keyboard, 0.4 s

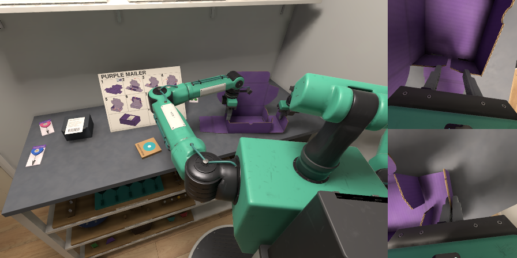R 527 688 877, -2 97 26, 100 2 1, 2. L 215 667 860, 0 100 0, 1 0 -100, 48. Base. Camera 747, 3 67 74, 100 -4 0

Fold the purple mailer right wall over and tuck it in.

R> a30 r31 l13 x2
